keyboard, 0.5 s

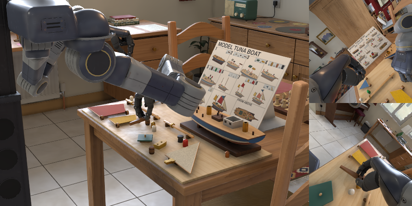R -39 591 1582, 0 100 -1, -70 0 71, 10, tips 15 36 123, 24 61 125, 7 61 125, -10 42 56, -22 42 51. L -105 389 1719, 33 94 10, -90 34 -27, 0, tips 15 -42 124, 24 -50 125, 6 -50 125, -10 -41 60, -22 -41 55. Base. Camera 651, 0 32 95, 100 1 0

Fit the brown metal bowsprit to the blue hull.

R> d32 r19 w13 e20 x10
